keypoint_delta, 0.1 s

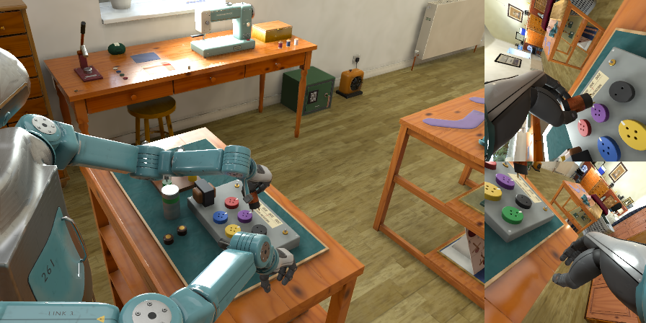R 103 811 675, 0 100 0, 76 0 65, 32, tips 15 23 125, 21 70 126, 4 70 126. L 50 757 964, -23 91 34, -82 0 -58, 26, tips 15 -26 124, 21 -68 125, 3 -68 125. Base. Camera 915, 2 56 83, 100 -3 0

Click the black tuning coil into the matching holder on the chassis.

R500500500496500496503500502t500500500i500501500m500499500 L501504462520484554503484523t502482495i499513496m500506498
